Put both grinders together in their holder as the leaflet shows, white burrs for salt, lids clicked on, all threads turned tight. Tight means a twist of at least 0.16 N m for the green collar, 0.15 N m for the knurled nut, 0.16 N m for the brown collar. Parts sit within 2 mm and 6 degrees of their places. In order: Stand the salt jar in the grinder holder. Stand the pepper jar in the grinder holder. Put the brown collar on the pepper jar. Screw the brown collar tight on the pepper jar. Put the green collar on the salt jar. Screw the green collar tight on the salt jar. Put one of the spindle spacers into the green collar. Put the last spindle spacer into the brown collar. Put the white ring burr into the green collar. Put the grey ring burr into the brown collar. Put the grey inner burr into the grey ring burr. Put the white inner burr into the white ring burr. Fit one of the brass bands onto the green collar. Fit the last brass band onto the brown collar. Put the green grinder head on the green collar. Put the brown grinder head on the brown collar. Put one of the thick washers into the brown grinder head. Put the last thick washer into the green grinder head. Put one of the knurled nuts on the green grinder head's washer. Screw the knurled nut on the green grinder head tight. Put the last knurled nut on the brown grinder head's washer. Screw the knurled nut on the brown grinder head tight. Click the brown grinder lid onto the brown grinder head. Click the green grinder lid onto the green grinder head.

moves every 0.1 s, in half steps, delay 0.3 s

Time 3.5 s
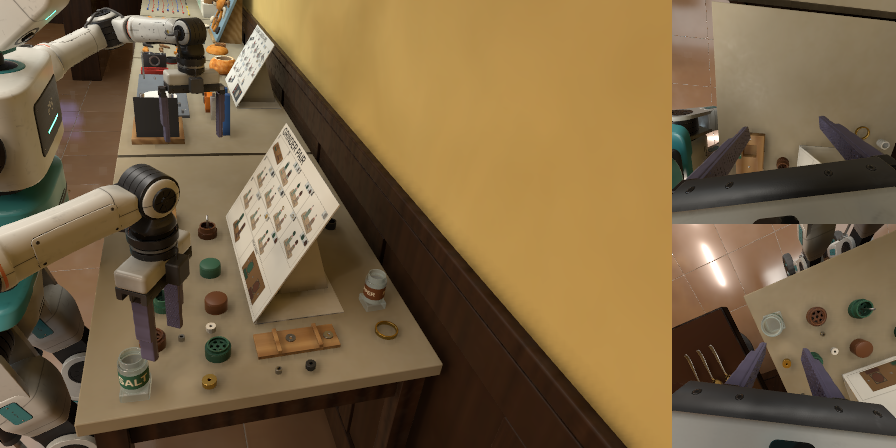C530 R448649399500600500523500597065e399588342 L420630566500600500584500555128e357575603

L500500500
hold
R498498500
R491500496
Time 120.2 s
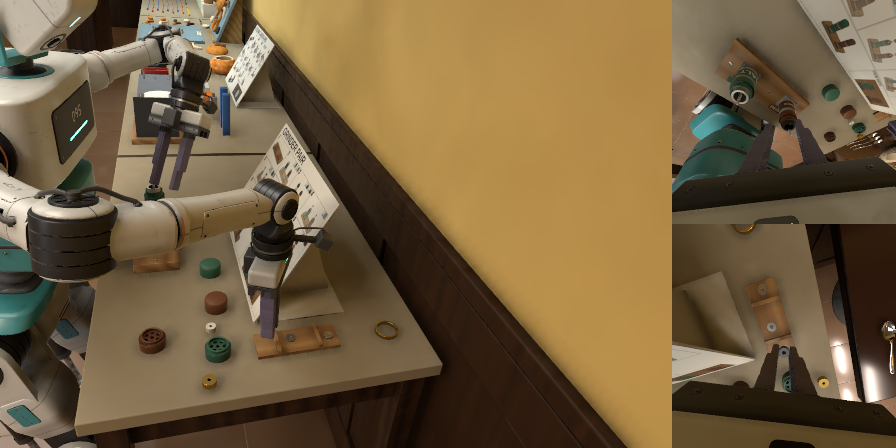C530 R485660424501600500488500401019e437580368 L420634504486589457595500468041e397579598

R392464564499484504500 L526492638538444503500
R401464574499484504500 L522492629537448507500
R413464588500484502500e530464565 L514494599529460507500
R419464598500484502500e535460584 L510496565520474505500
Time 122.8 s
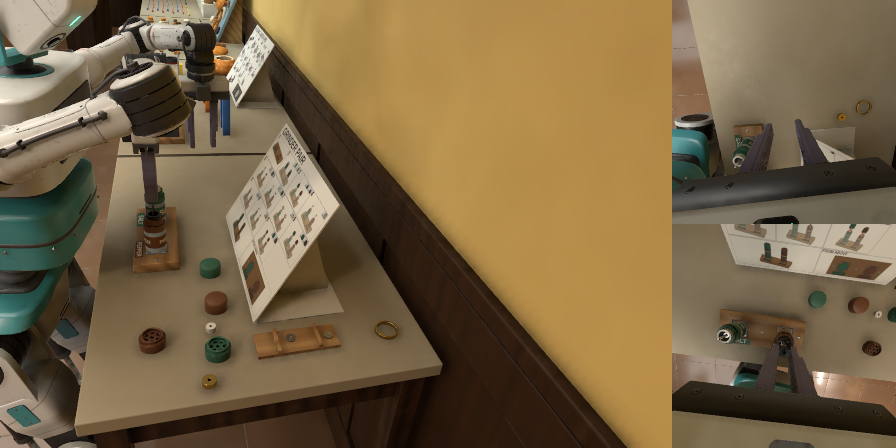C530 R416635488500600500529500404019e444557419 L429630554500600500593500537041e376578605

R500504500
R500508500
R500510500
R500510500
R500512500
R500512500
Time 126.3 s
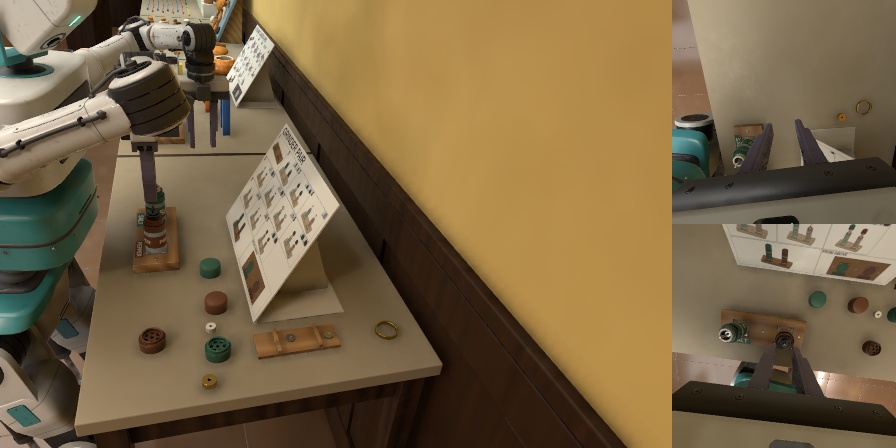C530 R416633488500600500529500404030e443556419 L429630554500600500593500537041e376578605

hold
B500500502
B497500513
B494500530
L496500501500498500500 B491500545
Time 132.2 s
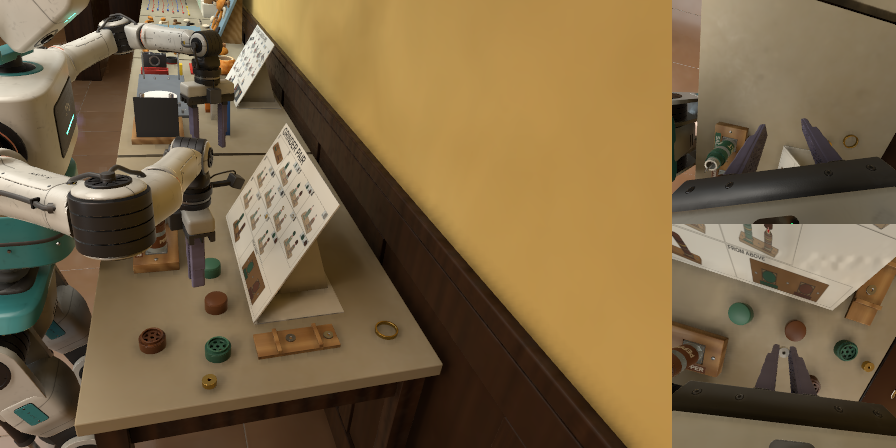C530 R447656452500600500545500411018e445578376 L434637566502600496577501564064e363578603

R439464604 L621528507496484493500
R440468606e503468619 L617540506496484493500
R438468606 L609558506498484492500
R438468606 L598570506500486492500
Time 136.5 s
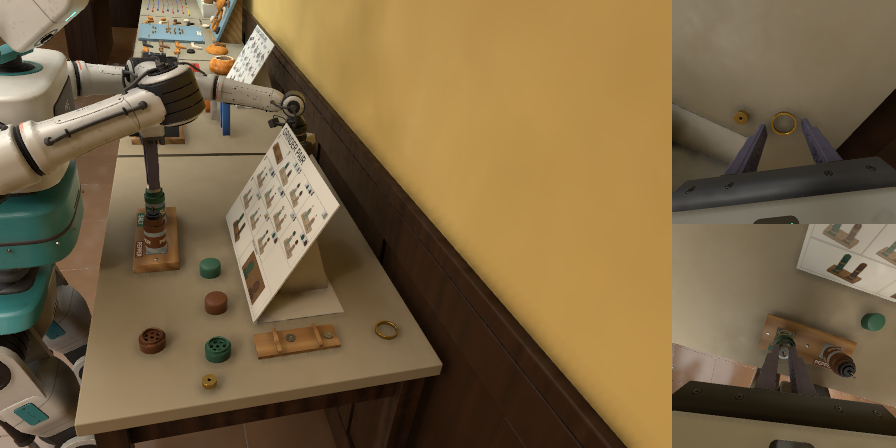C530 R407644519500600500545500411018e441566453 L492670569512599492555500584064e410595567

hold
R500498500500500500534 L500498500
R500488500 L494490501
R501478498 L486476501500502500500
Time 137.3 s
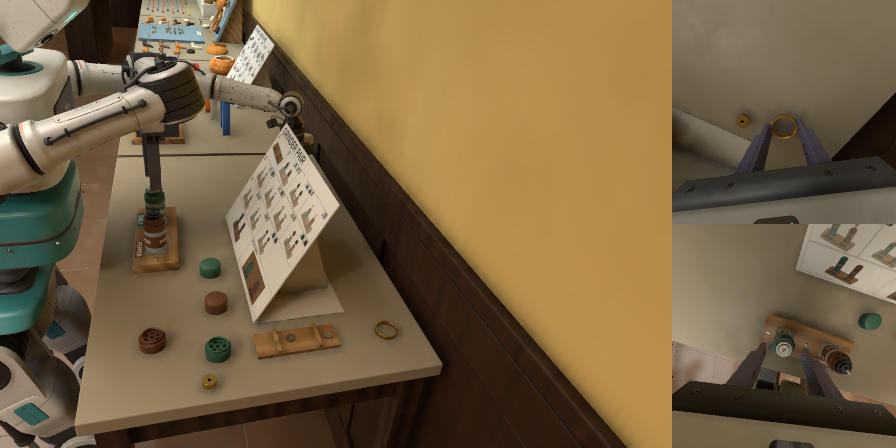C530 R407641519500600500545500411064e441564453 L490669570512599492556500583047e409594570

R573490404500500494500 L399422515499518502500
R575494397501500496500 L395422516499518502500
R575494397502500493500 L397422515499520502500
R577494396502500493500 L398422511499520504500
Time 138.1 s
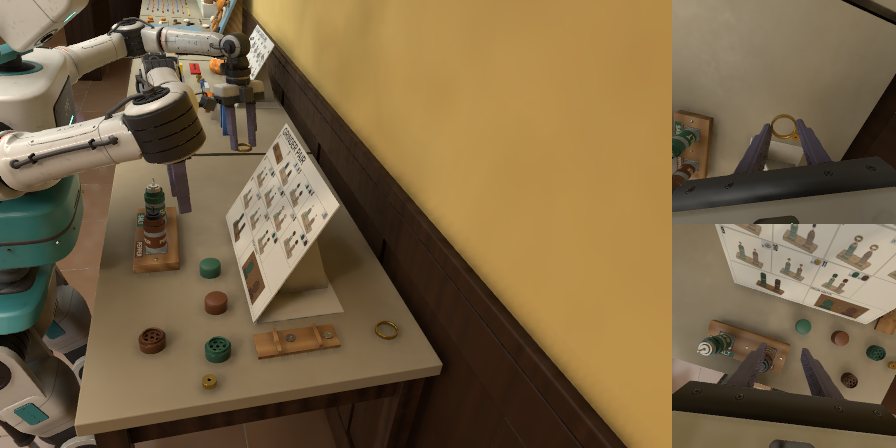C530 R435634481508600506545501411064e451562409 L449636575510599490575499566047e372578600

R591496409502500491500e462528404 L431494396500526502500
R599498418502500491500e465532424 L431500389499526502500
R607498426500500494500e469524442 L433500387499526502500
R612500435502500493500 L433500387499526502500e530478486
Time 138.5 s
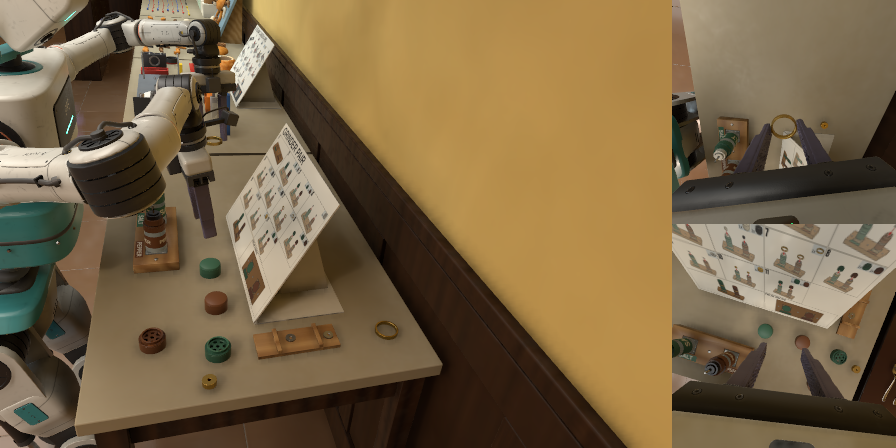C530 R453633459513599508545501411064e445567382 L432630560509599489586498552047e362577604

R614500437502500491500 L436502390499526502500e539474482
R616500436502500491500 L439506396497526503500
R617498438504502491500 L450522416497520503500
R617500438503502489500 L465538441499514502500
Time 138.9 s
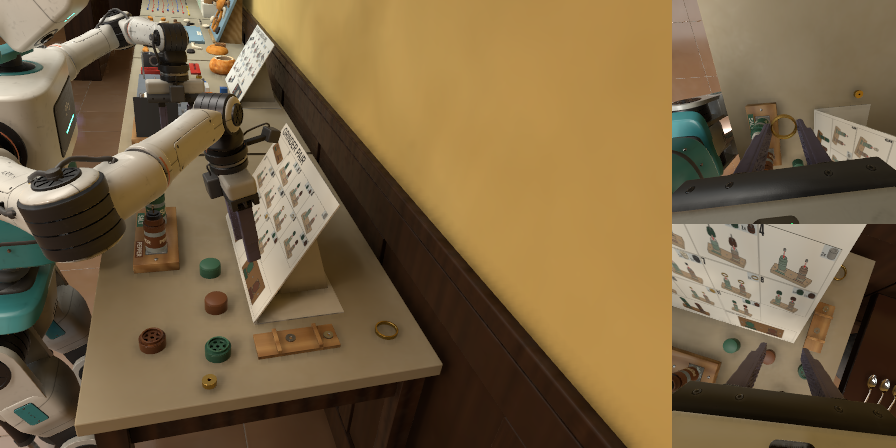C530 R477632443518598510545501411064e438573367 L417630536506599488594499534047e365574602

R616500436501500489500 L482544467498508500500
R615500441502500491500 L495542487
R609512458502500491500 L499534496
R600528481502500491500 L500522500
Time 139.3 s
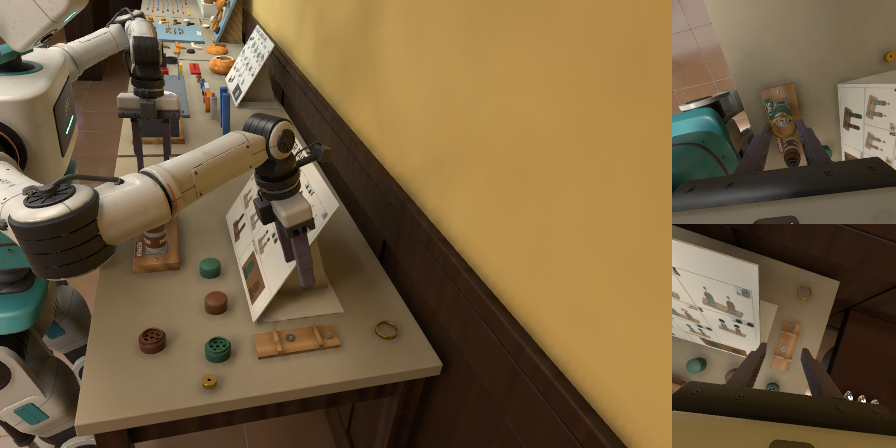C530 R502632429524596513545501411064e437576364 L407636520503599487598500521047e375571598

R588550515 L500512500
R578570547501500496500e542518570 L500506500
R572582565501502496500
R569586569501502496500
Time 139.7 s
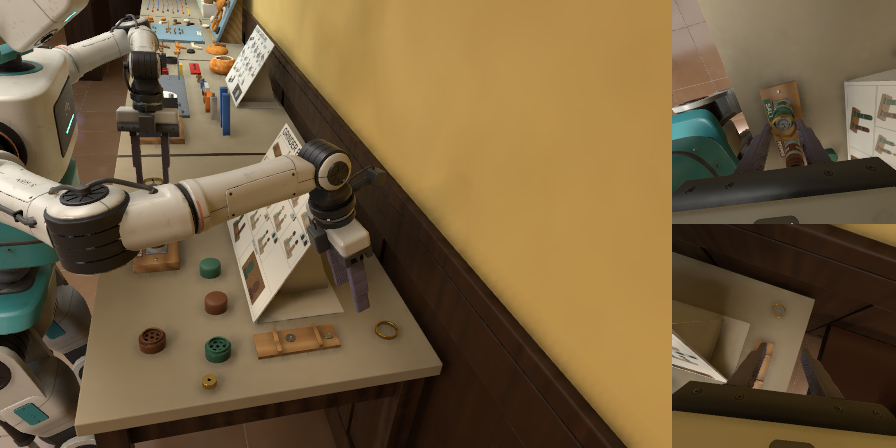C530 R525637421528595515545501411064e442579370 L407643519503599486598500521047e377575598

R560586568501500496500 L500500500
R551578557
R535558541
R519538526
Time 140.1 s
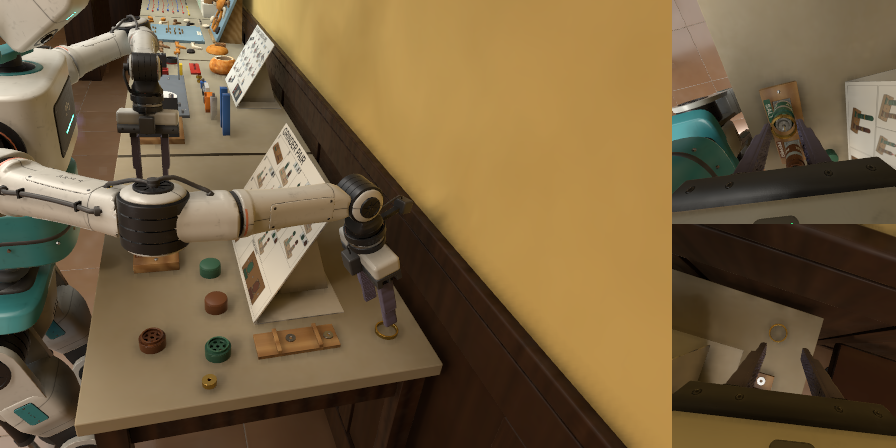C530 R540655434529595515545501411064e452585389 L407643519503599487598500521047e377575598

R509520512
hold
hold
hold
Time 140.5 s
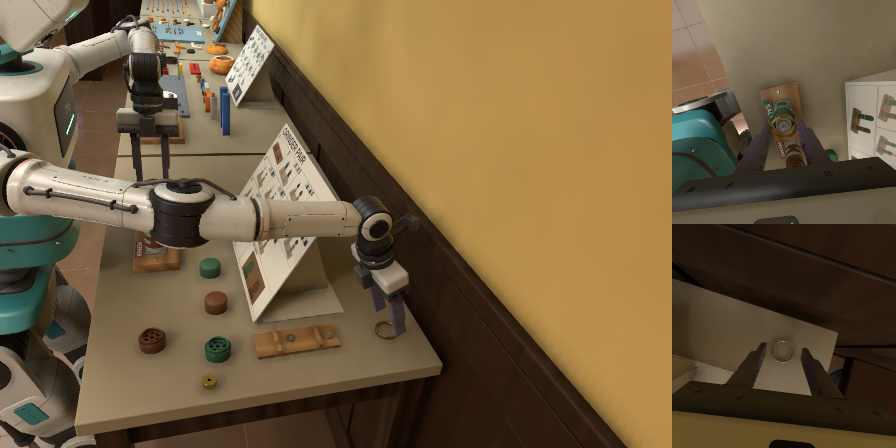C530 R547666441530594515545501411064e456593406 L407643519503599486598500521047e377576598

hold
L500502500
L500506502
L500508500
L500510500
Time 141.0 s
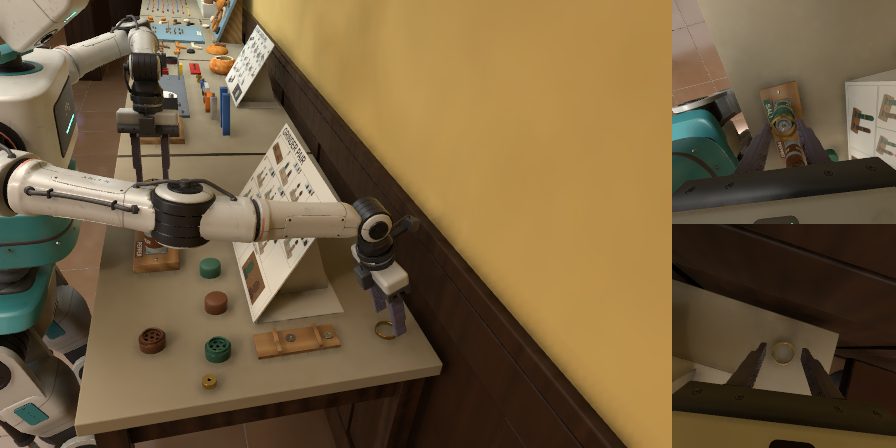C530 R547666442530594516545500411064e456594407 L407643519503599486598500521047e377576598

L500510500
L500510500
L500512500
L498512500
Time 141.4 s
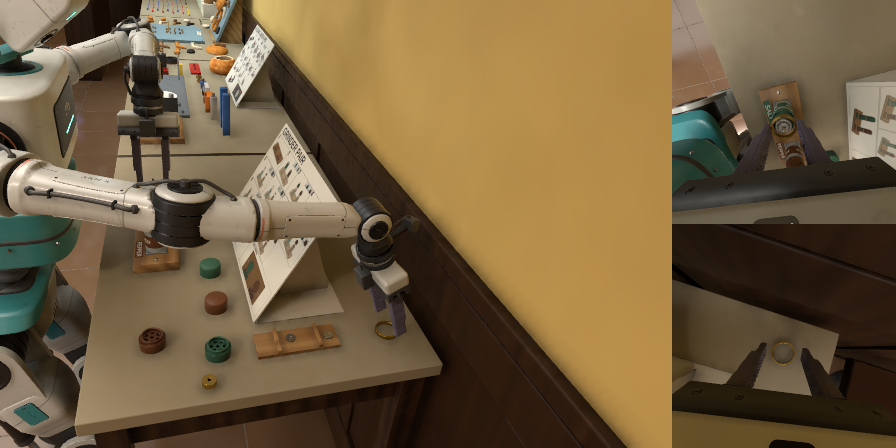C530 R547666442530594516545500411064e456594407 L407645519503599486598500521047e377576598

L498510500
L500510500e500498500
L500508500
hold
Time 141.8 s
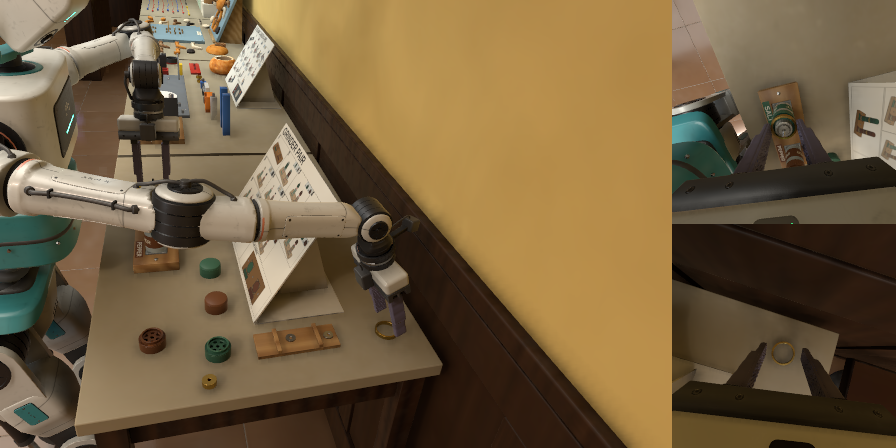C530 R547666442530594516545500411064e456594407 L407647519503599486598500521047e377578598

hold
R500514500
R500526500
R500526502
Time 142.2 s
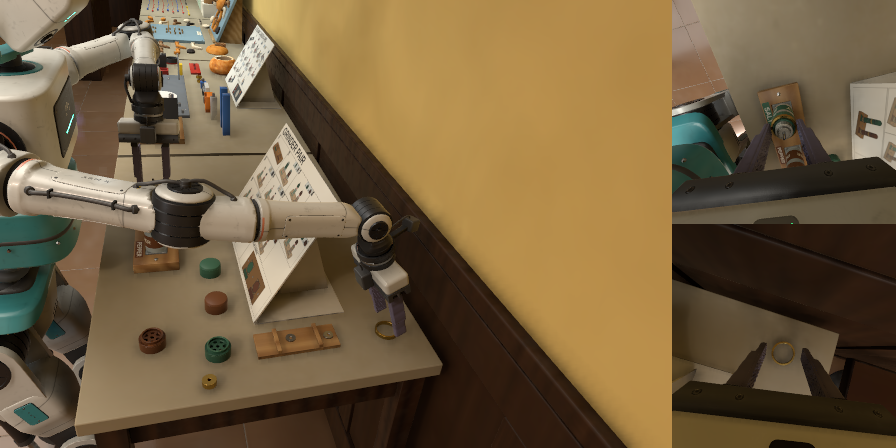C530 R547666442530594516545500411064e456594407 L407649519503599486598500521047e377578598

R500520502500500500479 L500502500500500500511
R500512500
hold
hold
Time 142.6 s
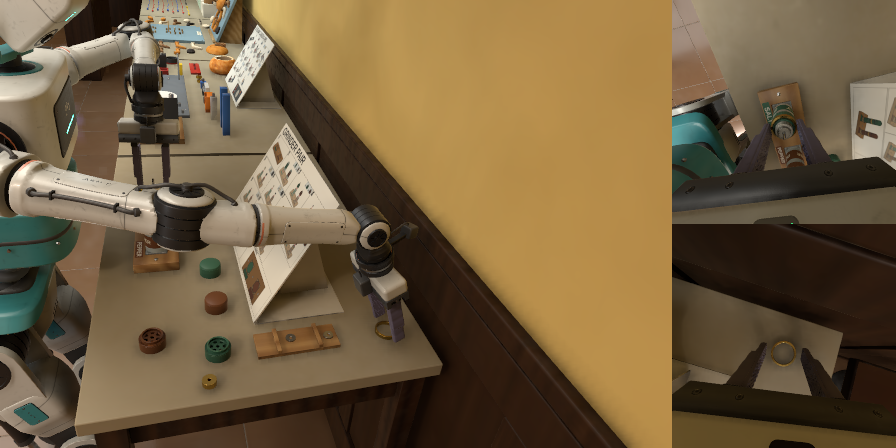C530 R547670442530594516545500411064e456596409 L407649519503599486598500521047e377578598

hold
hold
hold
R500500500
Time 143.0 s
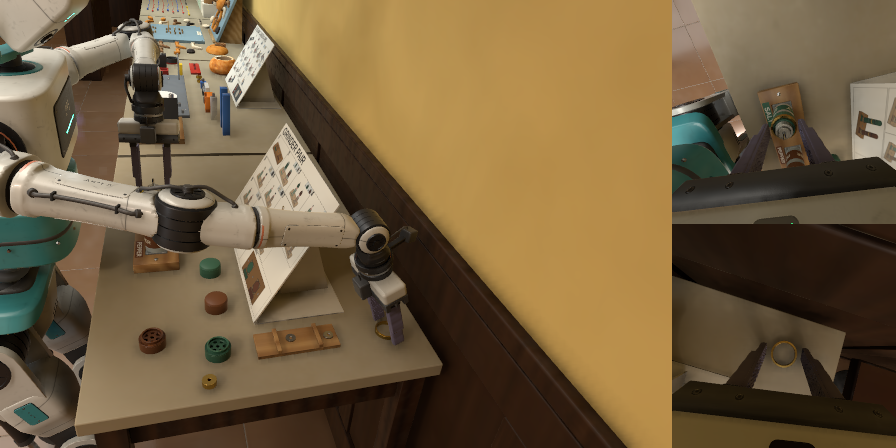C530 R547672442530594516545500411064e456597409 L407649519503599486598500521058e377578598

hold
hold
R500498500 L500496500
R495484495500498500500 L500488500
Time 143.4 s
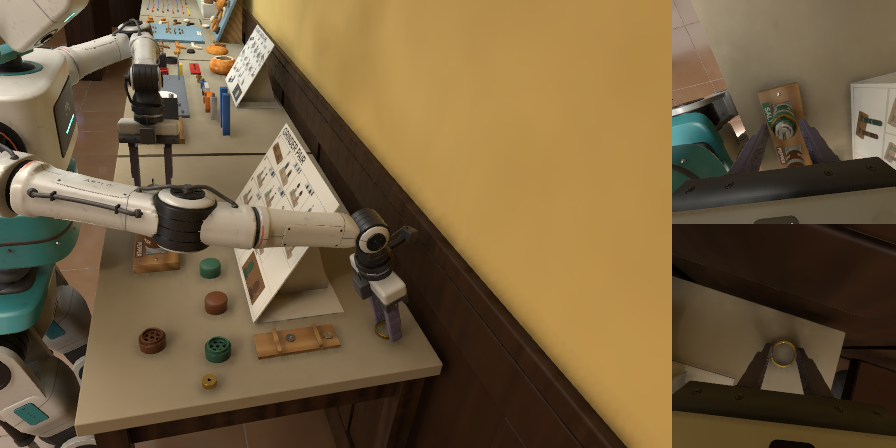C530 R547672442530594515545500411047e456597409 L407649519503599486598500521058e377578598

R485466489 L500476500
R467440475500494500500 L500460502
R449418461500488500500 L503446512502500501500
R434404448502484501500 L509446537505496503500
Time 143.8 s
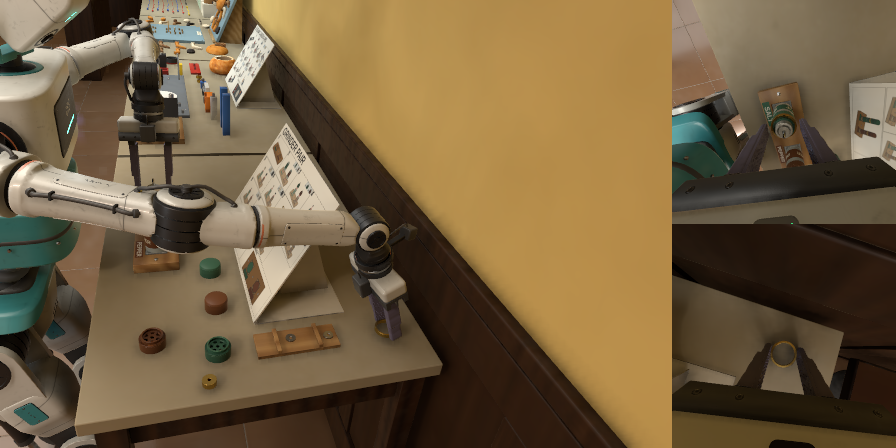C530 R546669441530594515546500411047e456596407 L407647519503599486598500521058e377577598

R424398445502482501500 L516454564509492502500
R422396443500482502500 L520464590513490503500
R422396441499484502500 L524474603516488504500e458496514
R422396441499482504500 L519482586514490505500e469494510
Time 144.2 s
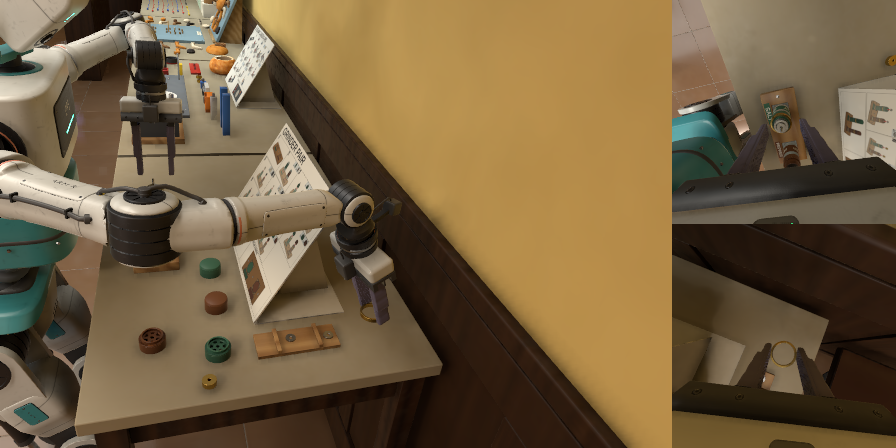C530 R534651432530594519553500415047e451586385 L409636525502599489597500523058e374573599

R422396441501482504500 L512490557511494503500
R422398441500482502500 L507496527
R422398443499482502500
R418404450499480502500
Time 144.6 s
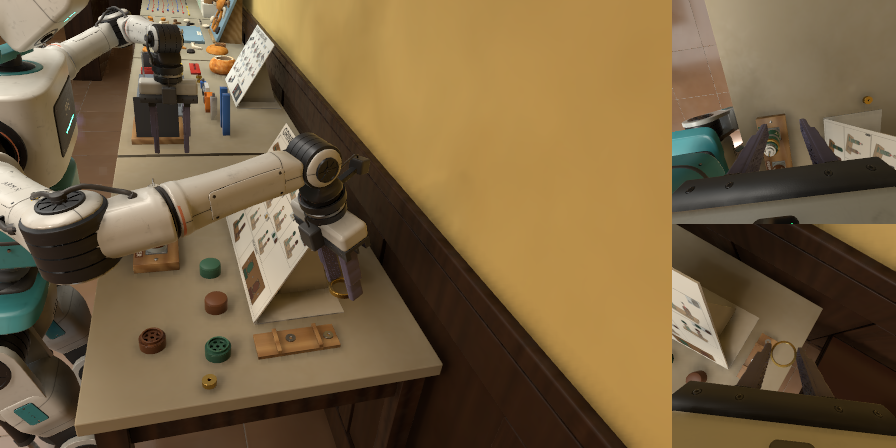C530 R517628419527594522564500423047e438579366 L413631544500600498595501530058e365573602

R409416465501476504500
R396440489501468504500e460496471
R384464514499462502500
R372482534499456502500
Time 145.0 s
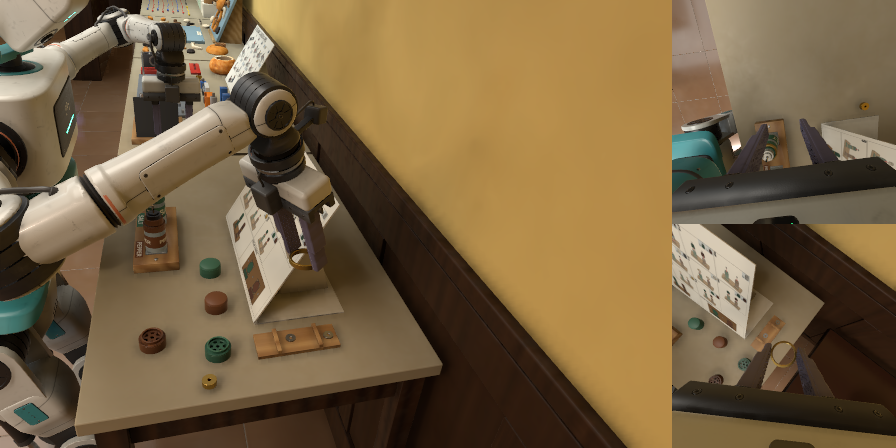C530 R499606407524594526574499433047e427576355 L413630546500600500595500530058e364572602

R365494546500452502500
R362498551501452504500
R360498551501452504500
R363500553501452504500
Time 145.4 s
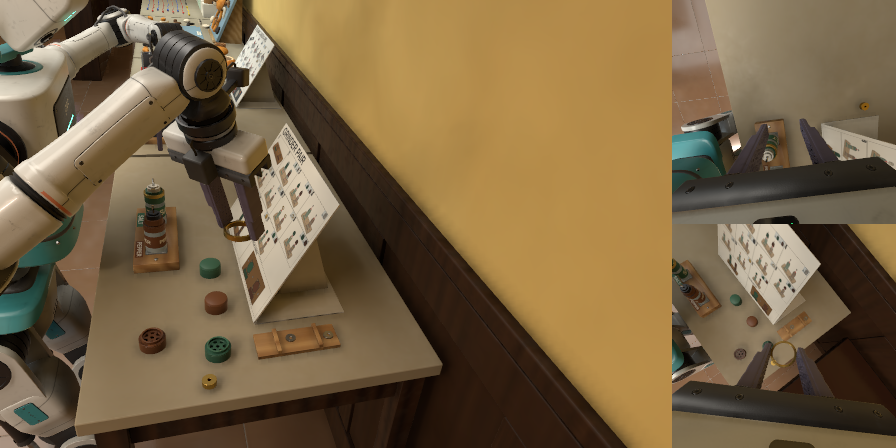C530 R473599411516594531591499457047e418578348 L413630546500600500595500530058e364572602

R372506559501452504500
R395520574501458504500
R417534589500464502500e530472521
R442548605500470502500e550462535
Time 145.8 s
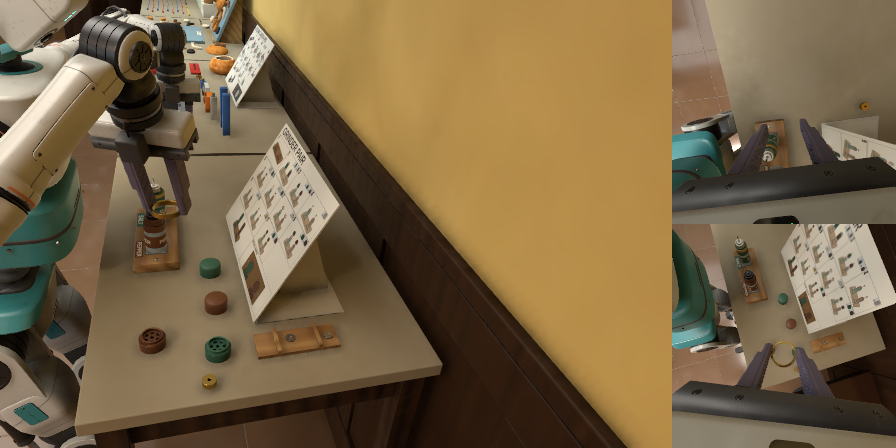C530 R443600422504594534600499491047e413580345 L413630546500600500595500530058e364572602

R461558617503474503500e570458557
R471564623503476503500e583460576
R473566624502478501500e588462596
R471566625504478499500
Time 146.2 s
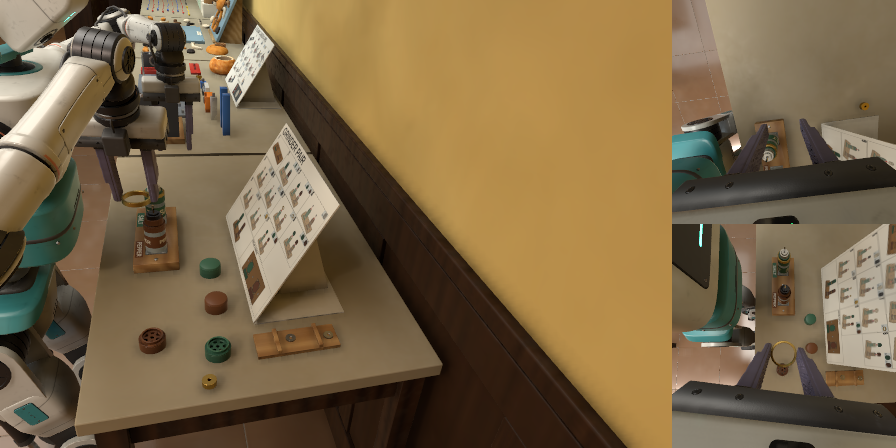C530 R426609443495595532599500517047e420574350 L413630546500600500595500530058e364572602

R473564622504478499500
R475564613504480501500
R479564600504482501500
R484558570502488500500e532510581
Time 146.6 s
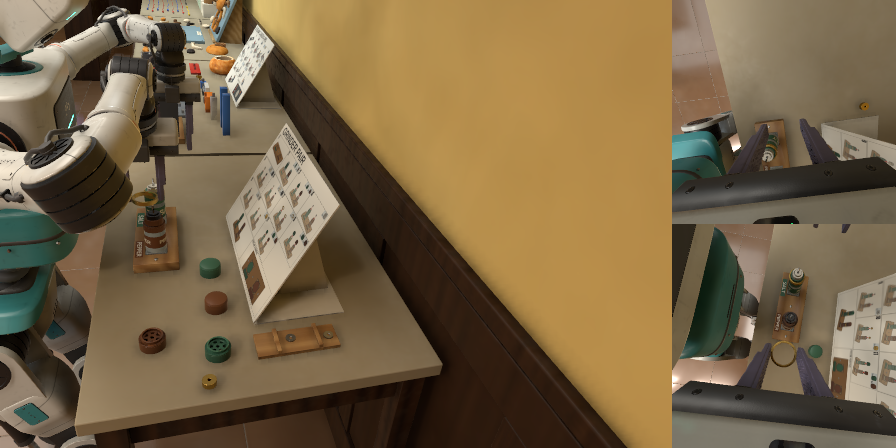C530 R420624469489595531594500534047e439566371 L413630546500600500595500530058e364572602

R490548542502494500500e517510551
R495538522
R500528508502498500500
R501516504
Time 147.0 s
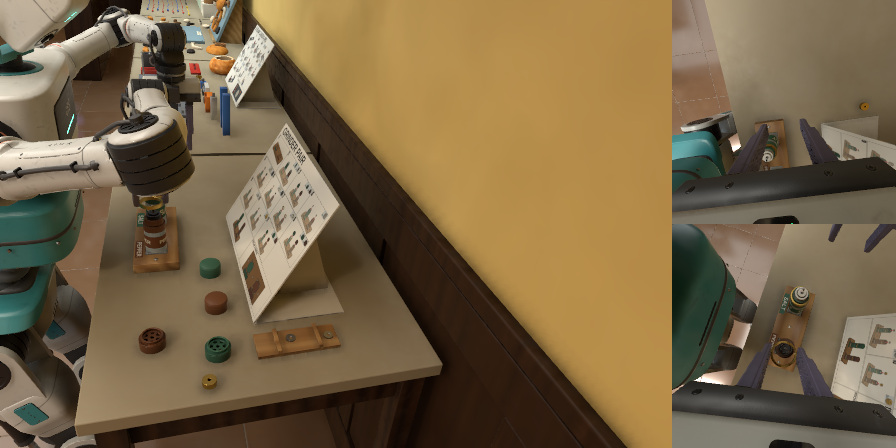C530 R416637487485594530590500544047e451567395 L413630546500600500595500530058e364572602

R500508502
hold
hold
hold
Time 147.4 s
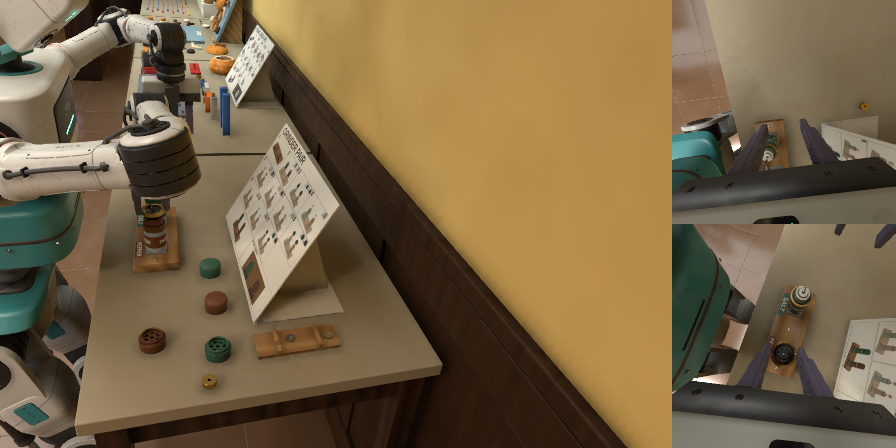C530 R416642489485594530589500545047e452569399 L413630546500600500595500530058e364572602

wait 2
R500502500
R500504500
R500508500
R500510500
R500510500
R500510500
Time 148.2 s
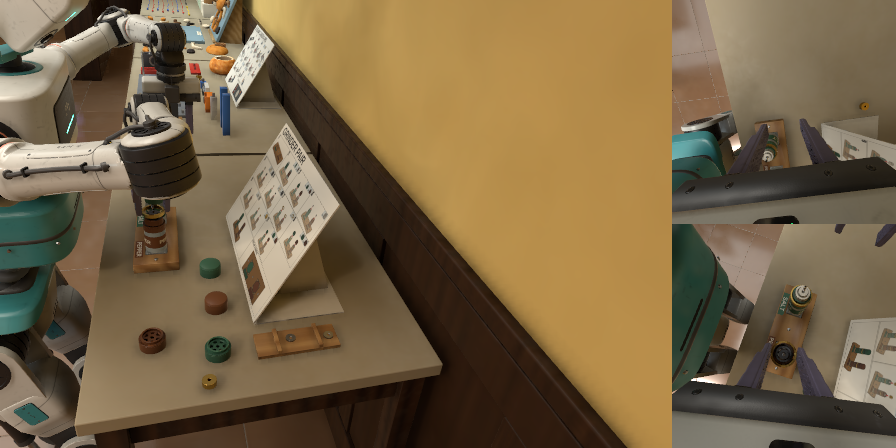C530 R416643489485594530589500545047e452570399 L413630546500600500595500530058e364572602

R500512498
R500512498
R500510500
R500510500
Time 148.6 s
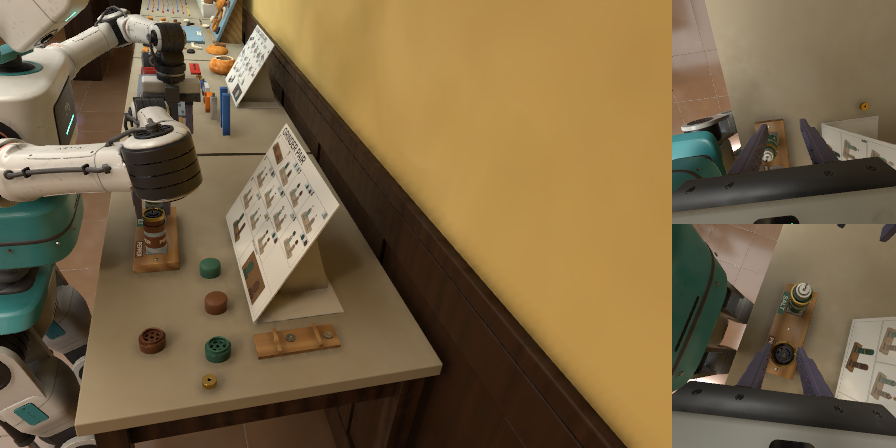C530 R416645489485594530589500545047e453571399 L413630546500600500595500530058e364572602

R500510500
hold
hold
R500500500500500500511
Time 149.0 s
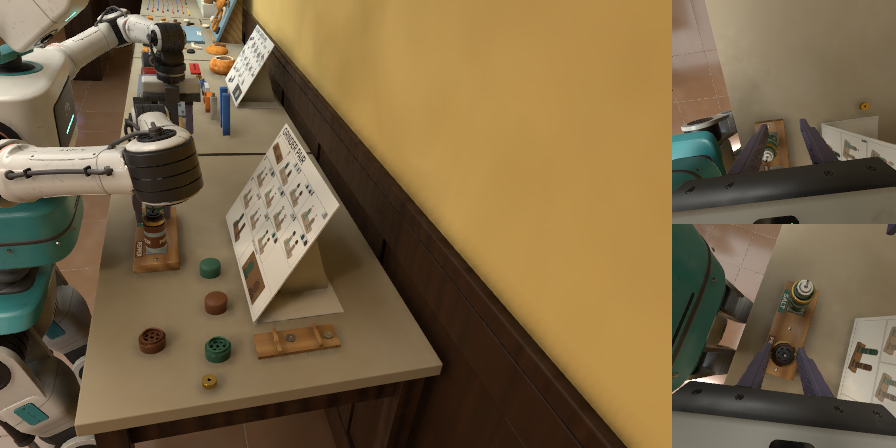C530 R416648489485594530589500545047e453572400 L413630546500600500595500530058e364572602

hold
hold
hold
R500500500500500500505
R500492500 L504496507500498500500
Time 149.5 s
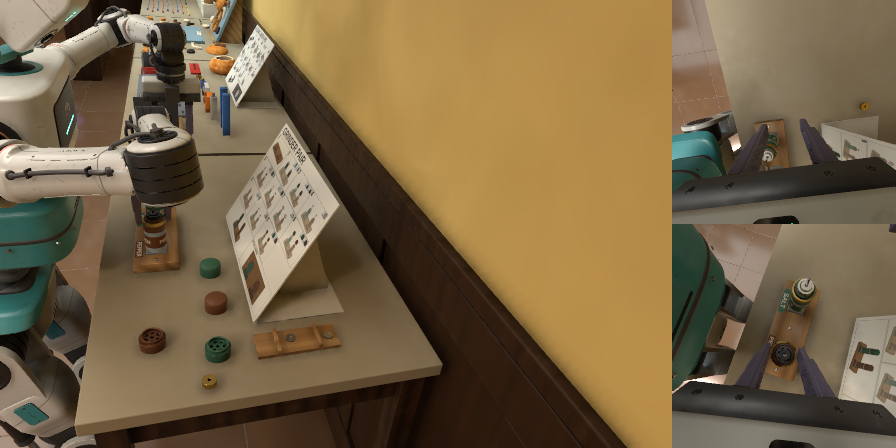C530 R416648489485594530589500545058e453573400 L413630546500600500595500530058e364572602

R500482500 L508492517500494500500
R502466500 L520492538500482500500
R503452497 L532496564500470500500
R514458482498500499500 L541502581500464500500
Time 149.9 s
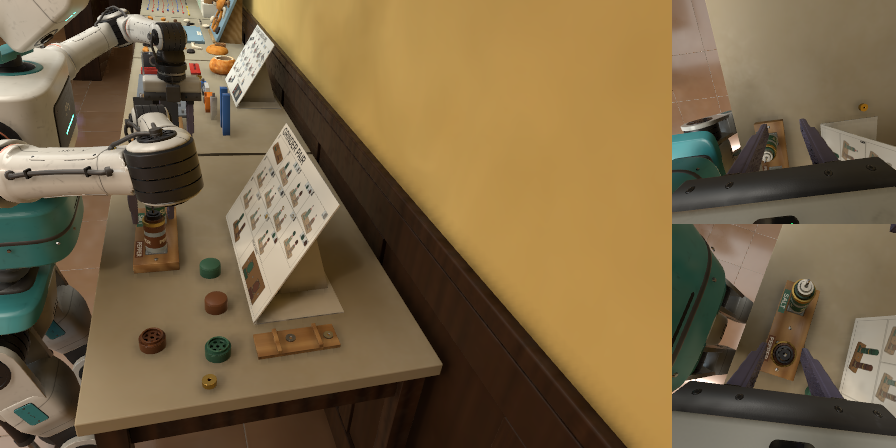C530 R416647489485594530589500545063e453572400 L414630547500600500595500532058e364572602

R529476460493500498500e486486460 L546506587500462500500
R545500433491500498500e481502439 L539508573502468500500
R559522413488500495500e478518419 L527506549502478500500
R566532401488500495500e469524417 L515502525501488498500
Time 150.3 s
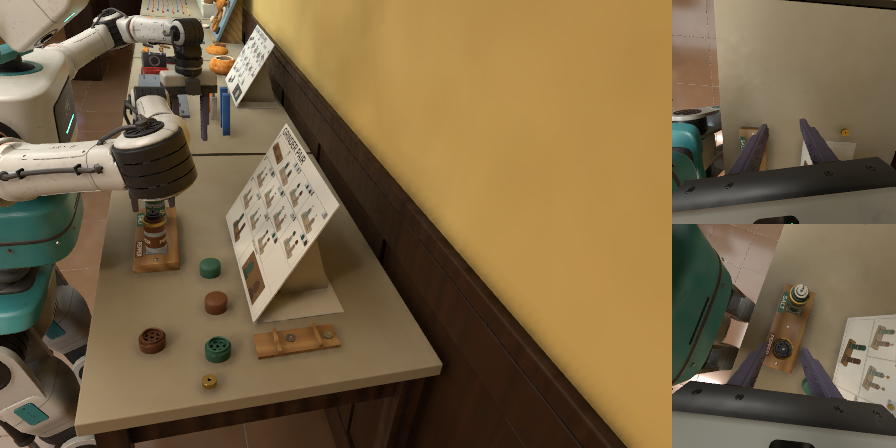C530 R418639486486595529589500545063e451569396 L421629562500600499585501553058e361574603

R570534398486500493500
R570534400486500493500 L500500502502500500500
R570536400486500493500
R570536398486500493500
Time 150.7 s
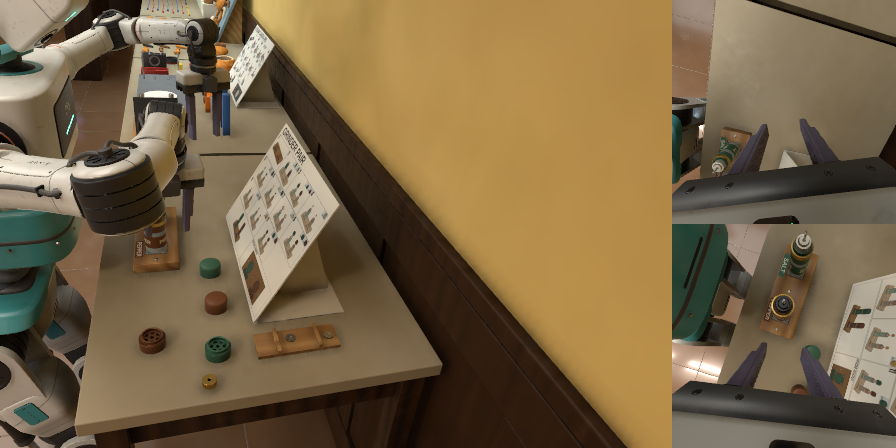C530 R431643467489597522589500545063e446572380 L426631571500600499576500564058e360576604

R570534398485500491500
R570534398485500491500e460514456
R570536400486500493500
R564536410486500493500
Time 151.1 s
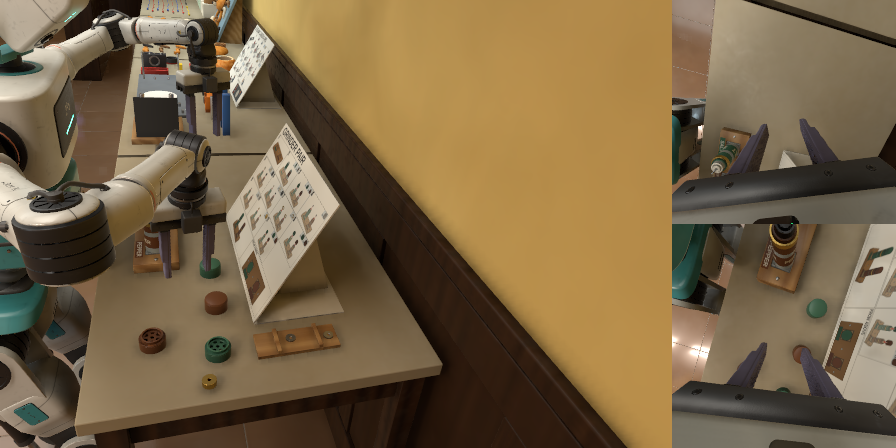C530 R447651444493599513589500545063e437578364 L426630571500600500577500564058e360576604

R554536421488500493500
R538530445490500494500
R522522472
R510514489
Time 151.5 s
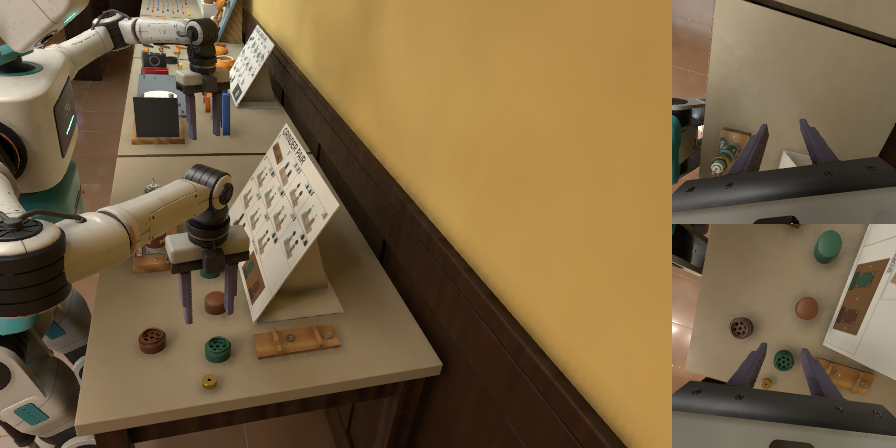C530 R461659423498600503589500545063e429582355 L426630571500600500577500564058e360576604

hold
hold
hold
hold
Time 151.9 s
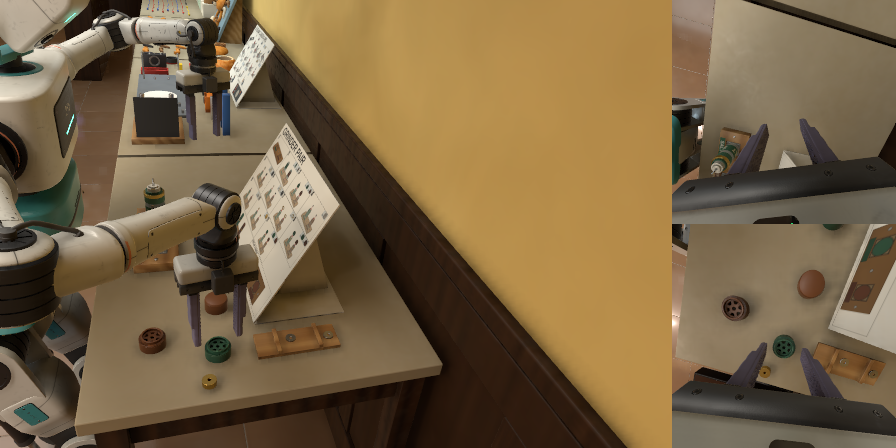C530 R465663417500600500589500545063e427584354 L426630571500600500577500564058e360576604

hold
R500510500
R500522500
R500534500
R500540500
R500532500
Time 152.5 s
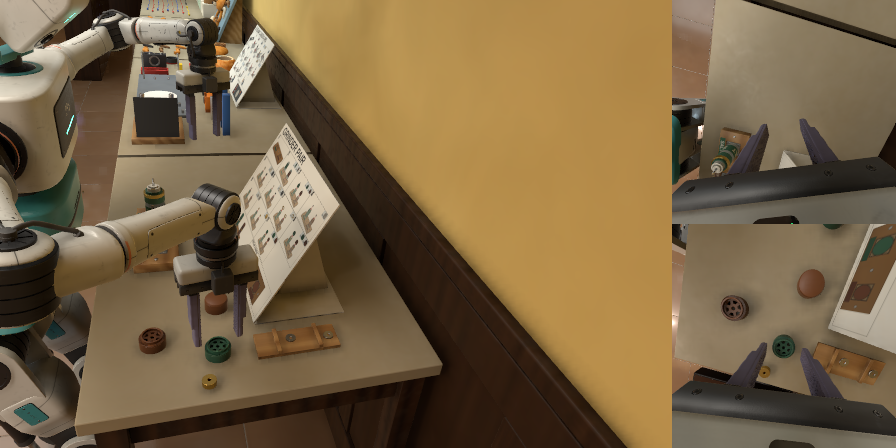C530 R465664418500600500589500545063e427585354 L426630571500600500577500564058e360576604

R500518500500500500478
R500508498
hold
R500500500
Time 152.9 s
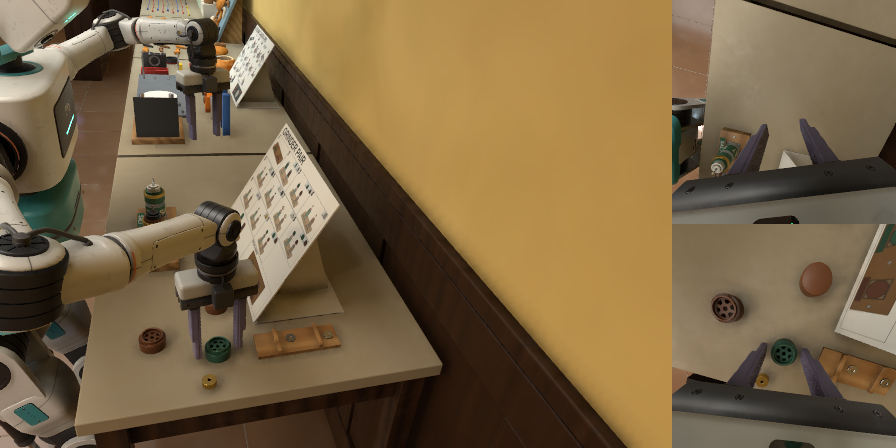C530 R465671418500600500589500545063e428587355 L426630571500600500577500564058e360576604

hold
hold
R500498502
R497488505
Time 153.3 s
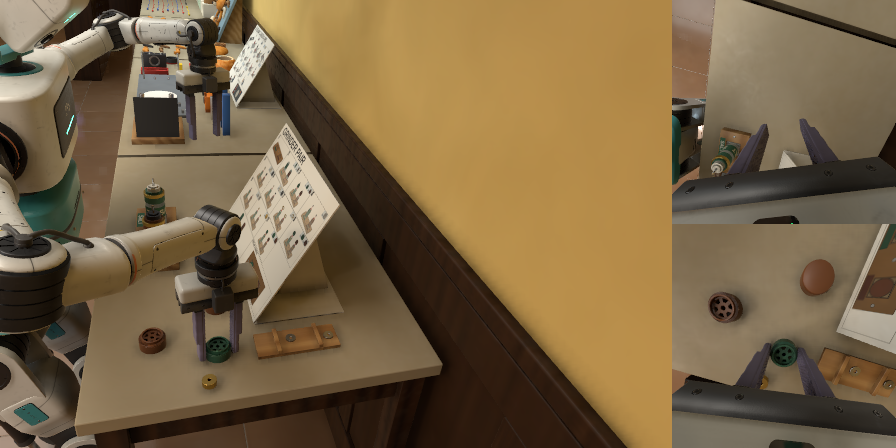C530 R465672417500600500589500545047e428587355 L426630571500600500577500564058e360576604

R493474512e503486503
R480456534
R468438555
R457428575
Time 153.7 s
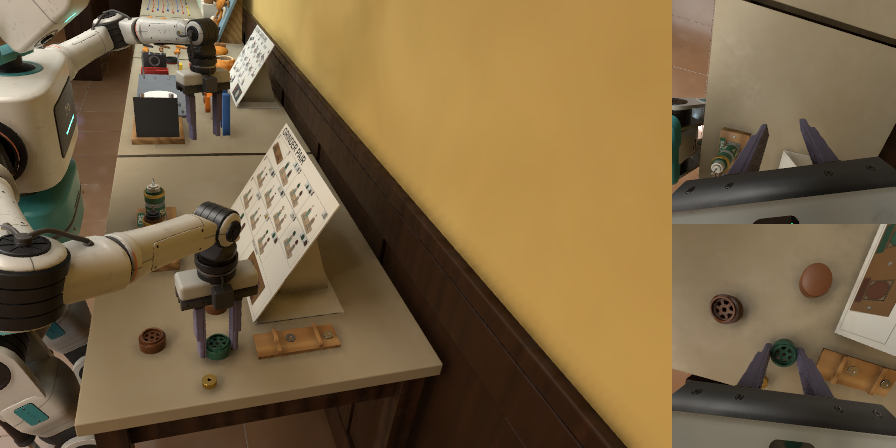C530 R465670418500600500589500545046e428587355 L426630571500600500577500564058e360576604

R452424588
R448424591e546452563
R447424592e544448569
R448424591e540446577
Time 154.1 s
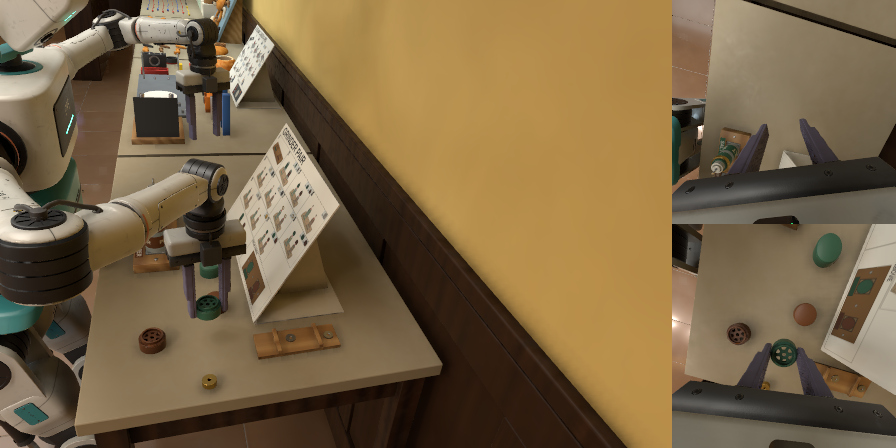C530 R457656432500600500589500545046e433581359 L426631571500600500577500564058e360576604

R447426592e533444584
R446436596e529448594
R445450600e524452603
R442470605e519460611
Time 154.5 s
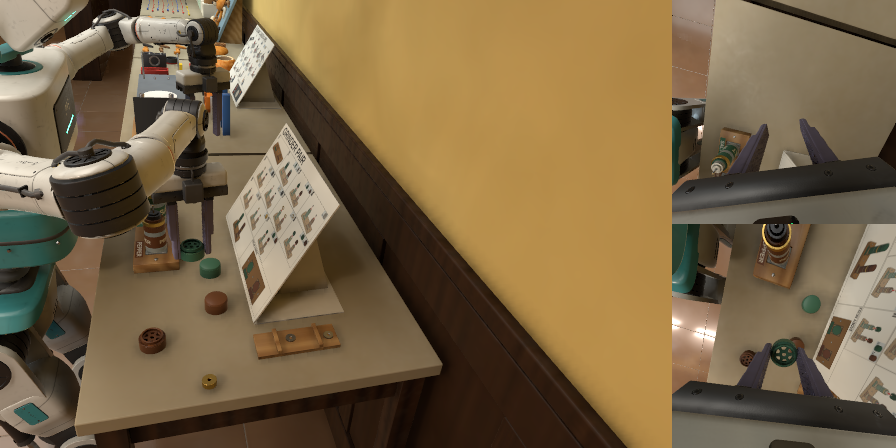C530 R445639452500600499589500545046e443570375 L426630571500600500577500564058e360575604

R439488610e513470620
R437496612e503476627
R436500615e493482628
R436500615e482488626
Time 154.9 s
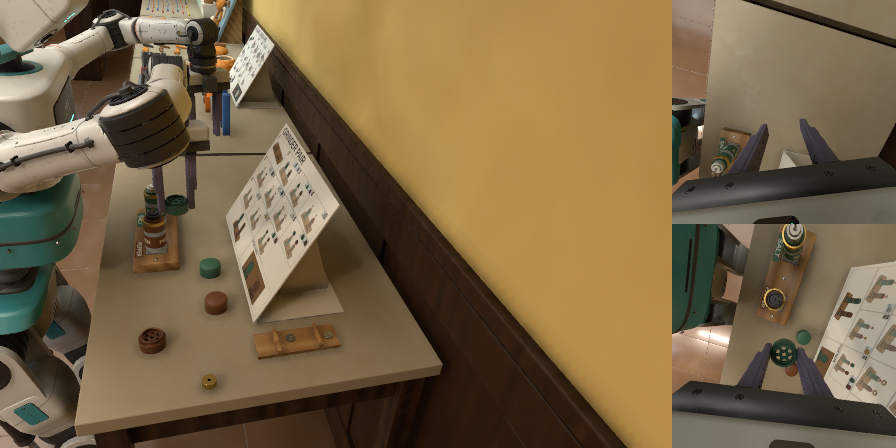C530 R432630475500600499589500545046e448559399 L426630571500600500577500564058e360576604

R438504614e472494620
R442514607
R449524595
R465534566
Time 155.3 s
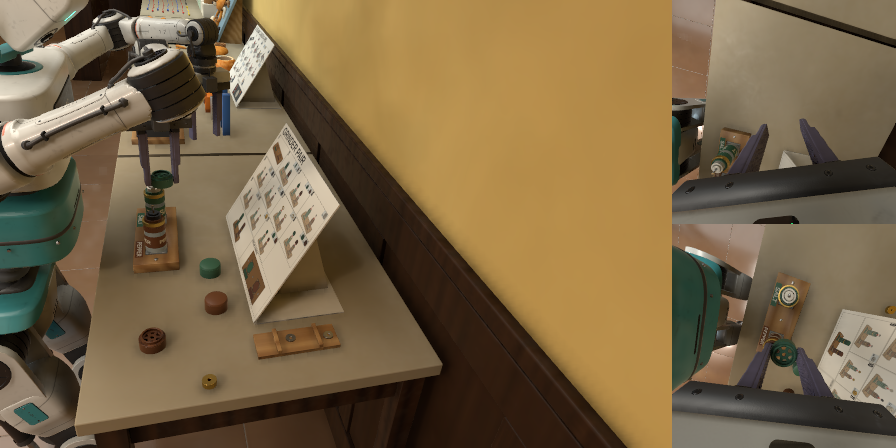C530 R418630500500600499589501545046e447554428 L426630571500600500577500564058e360575604

R481540540
R495534520
R500524508
R501512504
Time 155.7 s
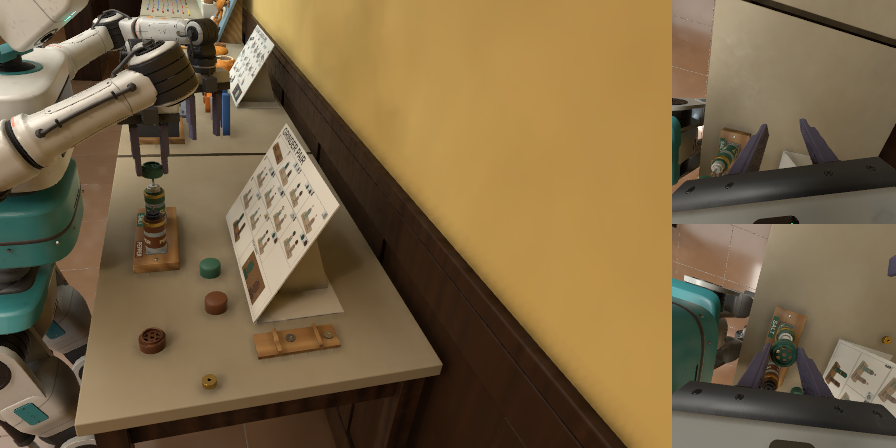C530 R407636518500600499589501545046e439556450 L426631571500600500577500564058e360576604

R500506500
hold
hold
hold
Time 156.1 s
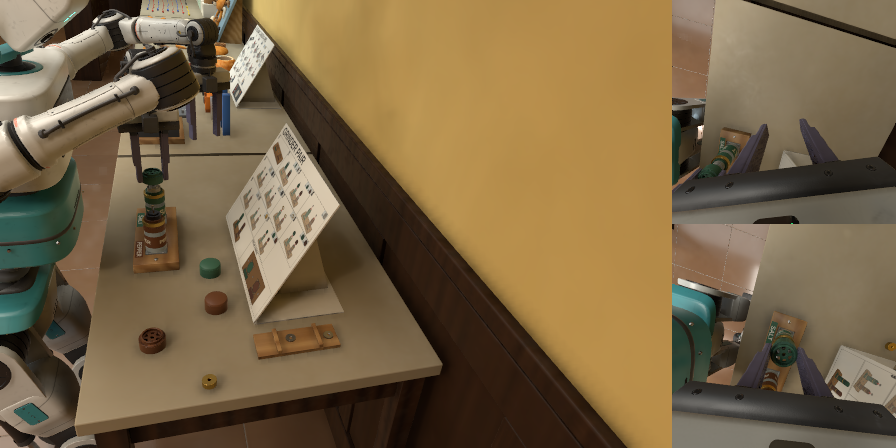C530 R407640519500600500589500545046e439559453 L426630571500600500577500564058e360576604

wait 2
R500502500
R500504500
R500508500
R500510500
R500510500
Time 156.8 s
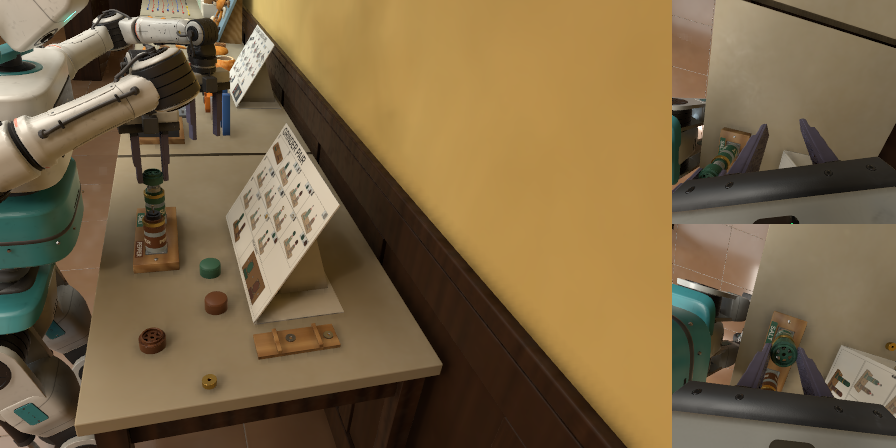C530 R407640519500600500589500545046e439559453 L426630571500600500577500564058e360576604

R500510500
R500512500
R500512500
R500510500
